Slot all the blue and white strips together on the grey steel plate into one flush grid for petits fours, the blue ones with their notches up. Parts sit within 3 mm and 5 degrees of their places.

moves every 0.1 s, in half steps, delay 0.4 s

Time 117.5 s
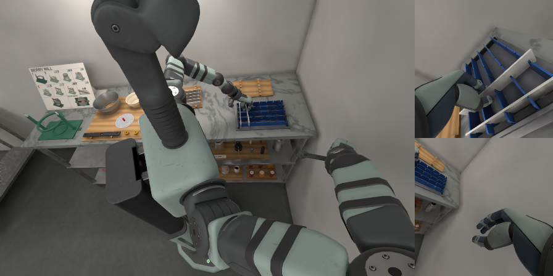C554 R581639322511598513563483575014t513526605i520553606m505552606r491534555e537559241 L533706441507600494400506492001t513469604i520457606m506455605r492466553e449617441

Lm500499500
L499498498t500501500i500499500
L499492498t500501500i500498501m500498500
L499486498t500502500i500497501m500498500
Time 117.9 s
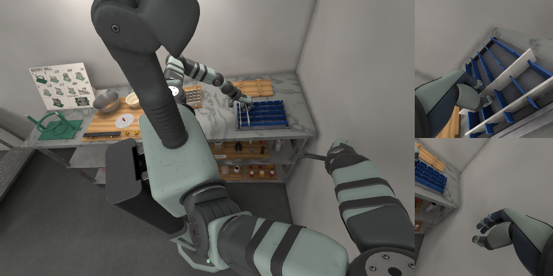C554 R581639322511598513563483575014t513526605i520553606m505552606r491534555e537559241 L533706441507600494400506492001t513469604i520456606m506455605r492466553e449617441

L499482498t500505500i499493500m500494500
L499482498i500491500m500494500r500500501
Lt500503500i500492499r500500502
L499494498t501500500i501496499r500500502
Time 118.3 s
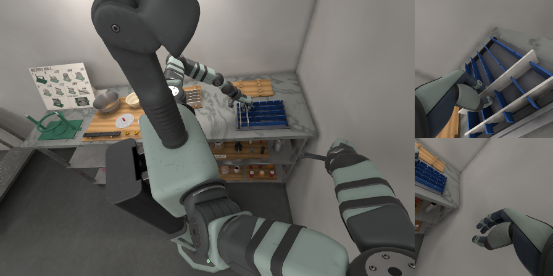C554 R581639322511598513563483575014t513526605i520553606m505552606r491534555e537559241 L533706441507600494400506492003t512471604i519457606m506454605r492466553e449617441

Lt500499500r500500502
hold
hold
hold
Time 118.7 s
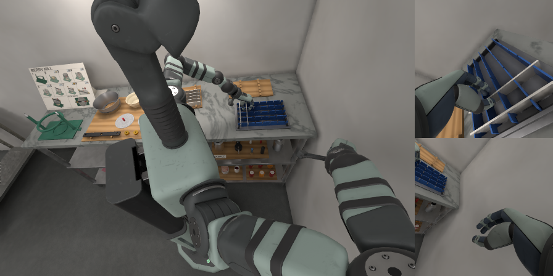C554 R581639322511598513563483575014t513526605i520553606m505552606r491534555e537559241 L533703441507600494400506492015t512475604i519447606m506448605r492466554e447616441

L498498496
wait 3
L499492498
L496482500
L483470506500494500500
L463462516500484500500
L434470533499470503500
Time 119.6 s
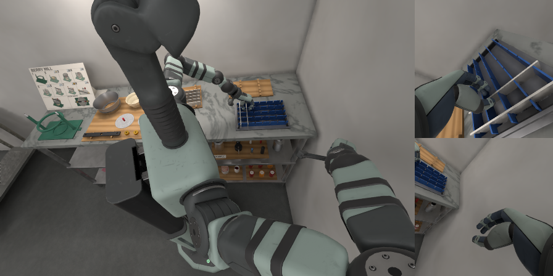C554 R581639322511598513563483575014t513526605i520553606m505552606r491534555e537559241 L533703441507600494400506492015t512475604i520447605m506447605r492466555e447616441

L406484549499460503500
L391494558499452503500
L385498561502450504500e421490470
L387498560502450504500
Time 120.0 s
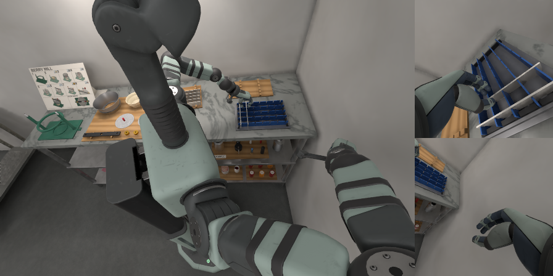C554 R581639322511598513563483575014t513526605i520553606m505552606r491534555e537559241 L530698443507600494401506487015t512474604i520447605m506447605r492466555e441615440

L384498559500450504500
L386498558499450503500
L385500561502450504500
L385500561502448504500
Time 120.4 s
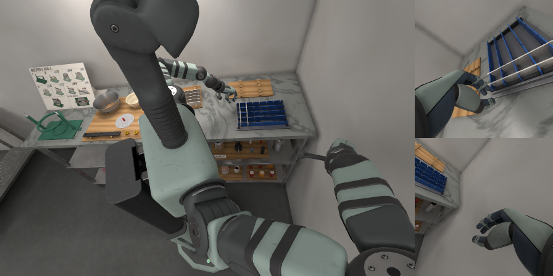C554 R581639322511598513563483575014t513526605i520553606m505552606r491534555e537559241 L509696455506600496410504456015t512474604i520447605m506447605r492466555e423613435

L384498559500448504500
L386498558500450504500
L385498561502450504500
L387498560502450504500
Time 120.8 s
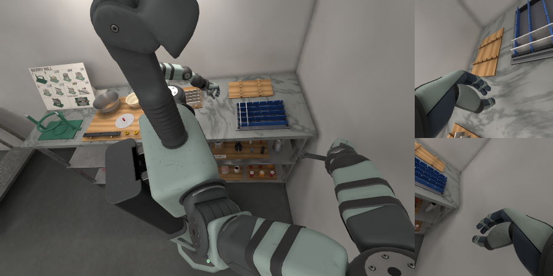C554 R581639322511598513563483575014t513526605i520553606m505552606r491534555e537559241 L485696468505600498432502427015t512474604i520447605m506447605r492466555e410611427

L391498558500450504500
L400496554499454503500
L409498547501460502500
L430500534501470502500
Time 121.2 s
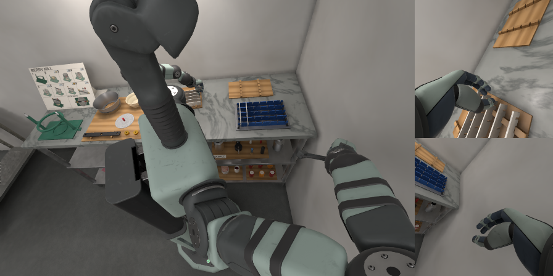C554 R581639322511598513563483575014t513526605i520553606m505552606r491534555e537559241 L461697482503600500463501407015t512474604i520447605m506447605r492466555e404610422

L453502523501478502500
L475508512501488502500
L487514504
L496514500501498502500
